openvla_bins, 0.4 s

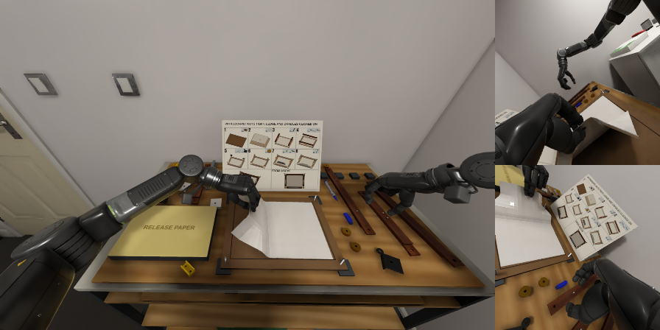R 396 120 490, 0 81 59, -57 -49 66, 40, tips 15 19 125, 24 74 126, 7 75 125, -10 40 66, -22 39 60. L 19 132 518, 49 75 45, -86 33 40, 0, tips 15 -35 123, 22 -46 123, 6 -44 122, -10 -43 56, -22 -41 51. Base. Head 0 30. Camera 530, 0 -81 -59

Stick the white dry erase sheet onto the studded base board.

128 128 128 128 128 128 107 128 128 128 128 128 128 128 128 128 128 128 128 128 128 128 128 128 128 128 128 128 0 128 128 128 128 128 128 128 128 128 128 128 128 128 128 128 128 128 128 128 128
